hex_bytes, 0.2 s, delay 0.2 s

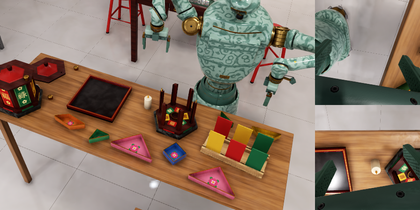R 48 1062 1395, 0 100 0, 99 0 -16, 110. L 650 1215 1222, 0 100 1, -41 1 -91, 110. Base. Camera 1335, 4 73 68, 100 -5 0

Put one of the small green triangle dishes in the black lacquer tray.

8038047FE80080080000080080080080080080000083C7A981B
